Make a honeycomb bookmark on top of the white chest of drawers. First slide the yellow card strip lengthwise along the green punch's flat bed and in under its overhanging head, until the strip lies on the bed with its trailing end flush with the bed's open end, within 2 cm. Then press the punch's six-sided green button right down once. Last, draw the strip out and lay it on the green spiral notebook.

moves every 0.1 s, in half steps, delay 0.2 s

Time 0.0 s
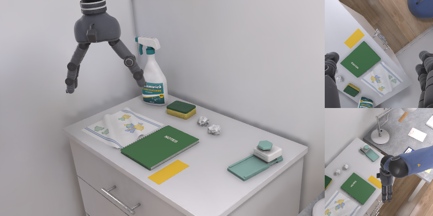C526 R452589477500600500400500505152t500408677i515590678m485590678e444487366

R497496498
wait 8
R499498497t500501500i500499500m500499500
R504504498500504500500t500509500i500491500m500491500
R508510498500508500500t500512500i500488500m500488500
R514518497501512498500t500511499i500489499m500489499
R519522496499516497500t500508499i500490499m500490499
R523528494499520497500t500506500i500489500m500489500
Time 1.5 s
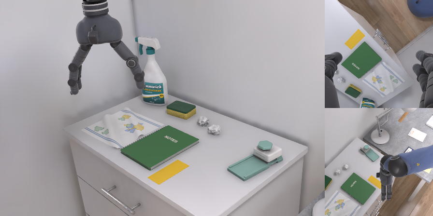C526 R454591477500600500400500508142t500417677i515581679m485581679e446488366

R525532495499520497500t500506500i500488500m500488500e507508507
R528532495501522498500t500506500i500488500m500488500e495492511
R528530495501522498500t500507500i500488500m500488500e503502509
R528532495499522497500t500508500i500488500m500488500
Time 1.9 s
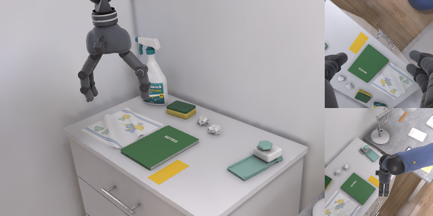C526 R459598476501600499402502522119t500426677i515568678m485568678e448491367

R531536494499522497500t500509500i500488500m500488500
R529534496501522498500t500509500i500495500m500495500
R528532495501522498500t500509500i500495500m500495500
R528532495499522497500t500510500
